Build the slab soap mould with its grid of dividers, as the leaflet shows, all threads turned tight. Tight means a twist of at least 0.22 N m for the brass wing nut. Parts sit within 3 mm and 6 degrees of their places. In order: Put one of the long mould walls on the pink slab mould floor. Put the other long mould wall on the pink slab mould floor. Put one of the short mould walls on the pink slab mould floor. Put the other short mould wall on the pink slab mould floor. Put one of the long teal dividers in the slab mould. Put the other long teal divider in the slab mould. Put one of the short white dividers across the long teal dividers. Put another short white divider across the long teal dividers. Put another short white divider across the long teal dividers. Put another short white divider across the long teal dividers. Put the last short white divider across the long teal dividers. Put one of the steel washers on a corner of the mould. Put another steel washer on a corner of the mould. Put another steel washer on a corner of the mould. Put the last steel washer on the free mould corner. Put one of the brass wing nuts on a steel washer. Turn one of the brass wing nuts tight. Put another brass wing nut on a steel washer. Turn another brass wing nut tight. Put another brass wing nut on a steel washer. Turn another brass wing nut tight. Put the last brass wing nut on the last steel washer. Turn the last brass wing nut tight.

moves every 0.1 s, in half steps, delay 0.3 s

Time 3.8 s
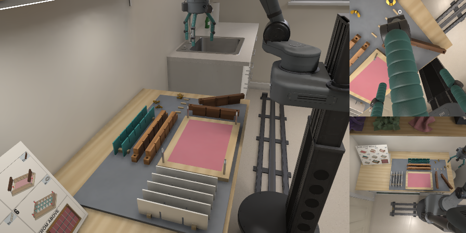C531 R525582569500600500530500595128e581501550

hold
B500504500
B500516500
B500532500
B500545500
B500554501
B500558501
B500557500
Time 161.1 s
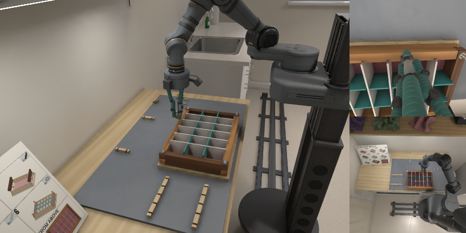C531 R504638487499600501445499584016e541521504

R562496395498428499500
R562494395499428498500
R560494396500430500500
R560494396500434500500
R560494398499440498500
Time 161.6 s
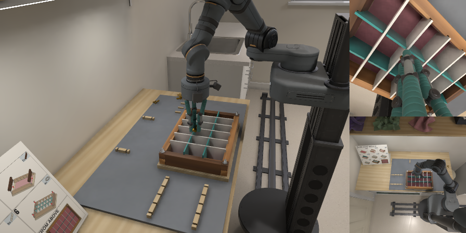C531 R521637459500600500405500531016e550519486

R560494398499444498500
R553496410500456500500
R543498425498468501500
R529508448498482499500
R516520475498492499500
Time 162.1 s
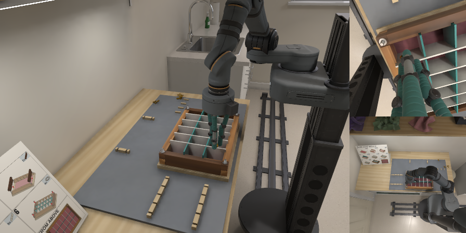C531 R537635432500600501403500477016e559520468

R504518491
hold
R501500502500500500500
hold
R500500500e496496493
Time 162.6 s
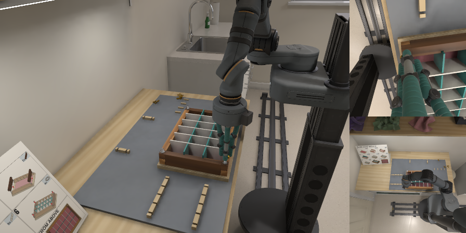C531 R541638424500600500405500468016e560523462

R498504501
R498510501
R500516500
R499514498
hold
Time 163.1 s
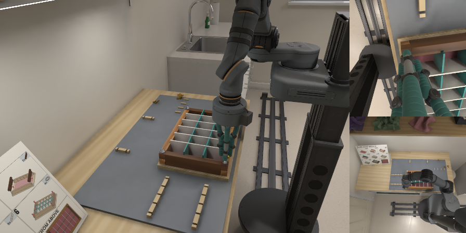C531 R541639424500600500405500468016e560523461

R500502500
R500500500
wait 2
R500504500
R500510500
R500510500
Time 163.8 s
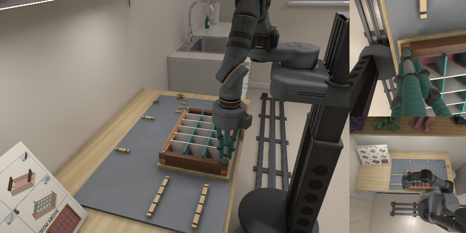C531 R541641424500600500405500468016e559524460

hold
hold
R502504499500506500500
R502504499500544500500
R502504501500588500500
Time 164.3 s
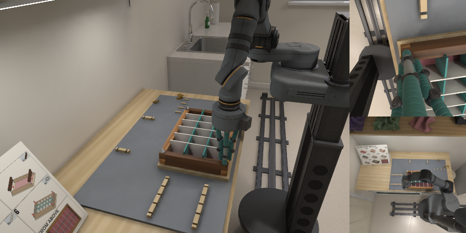C531 R541643424500600500405500468016e559525460

R502504501500612500500
R502504501501616502500
R502504501501618502500
R502504499500620500500
R502504499500618500500
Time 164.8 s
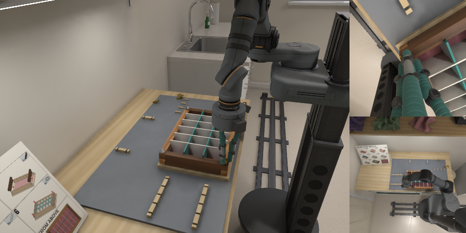C531 R541643424500600500405500531016e559525460

R502504499500618500500
R502504499502618499500
R500504500502618499500
R500504500502618499500
R500504500502618499500
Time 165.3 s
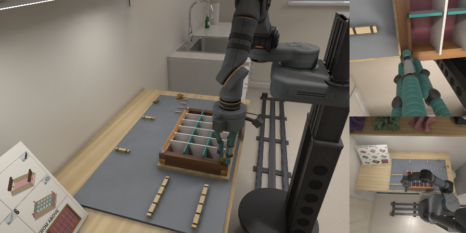C531 R542643424500600500484500599016e559524459

R500504500502618499500
R500504500502618499500
R500504500502620499500
R500504500502614499510
R500504500502574499500
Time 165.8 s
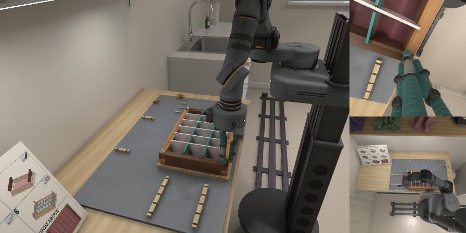C531 R542643424500600500580500560016e559524459

R501502502502530499500
R499500502
R501498502
R500488500
R500474500
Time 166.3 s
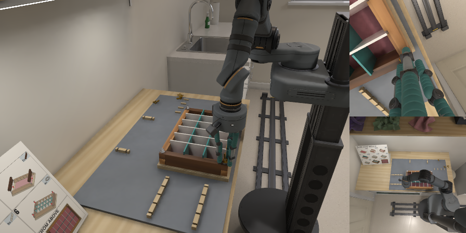C531 R542643424500600500600500497026e559524458

R500470500
R500476500
R500488500
R500496500500500500500
hold
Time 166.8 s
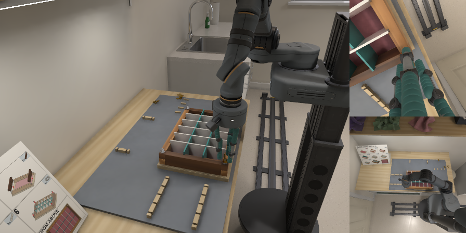C531 R542638424500600500600500498026e560521460

hold
R522502490500488500473
R540502480500476500500
R532504482500472500500
R510506493500474500500
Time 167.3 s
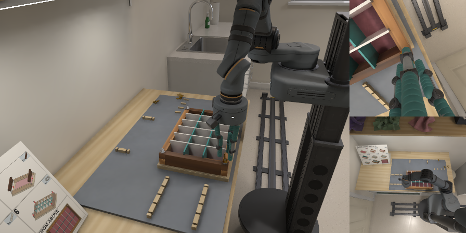C531 R543637423500600500600500501026e561520460

R500516500500472500500
R496522499500472500500
R486516487500472500500
R472506475499472498500
R462502482499474498500
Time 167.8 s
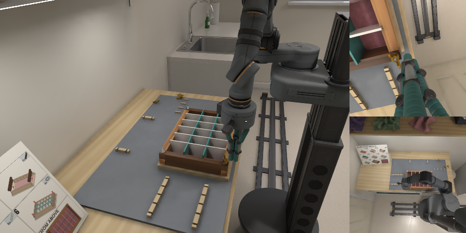C531 R547640421500600501596500527002e563522457

R453502497498474501500
R457502516499472502500
R464500533499472502500
R480500545500472500500
R497500549500472500500
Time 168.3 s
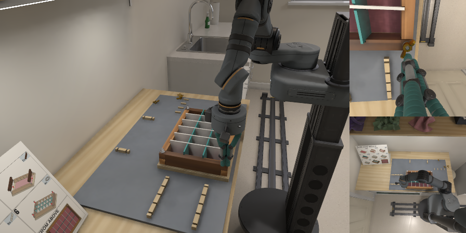C531 R538641419500600500586500551002e558526456

R518500543500470500500
R535500536502468499500
R545500518502464499500
R548500501501460498500
R543500482501458498500
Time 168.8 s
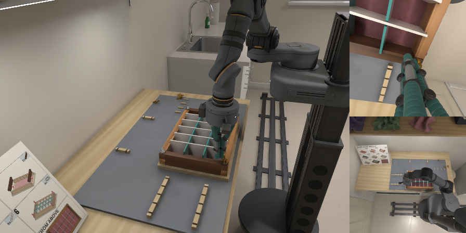C531 R538641429499600499569501573002e558522463

R532502468502460499500
R518502455500462500500
R502500449500464500500
R481500455499462498500
R466502470499460498500
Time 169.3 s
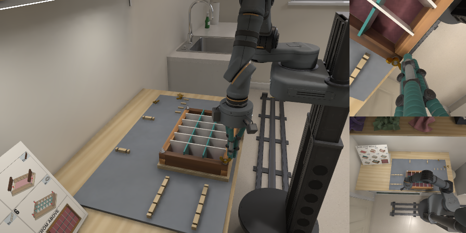C531 R548642425500600501537500593002e563522459

R454500484496462501500
R451500502498466501500
R455500519498466501500
R468500534500464500500
R485500544501462502500
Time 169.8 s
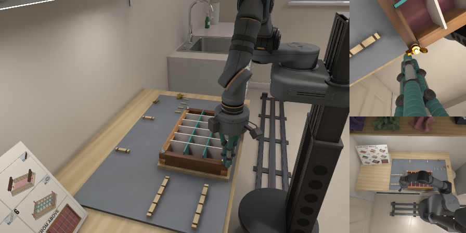C531 R540642418500600500503500600002e558526455

R502500549501460502500
R523500543500462500500
R537500533501464498500
R544500515502462499500
R547502497502462499500
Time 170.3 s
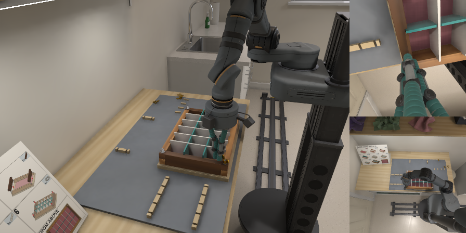C531 R537642428499600499468500595002e557523462

R541500478502462499500
R534500465501464498500
R515502456499466498500
R496502451498466499500
R477500457498466501500
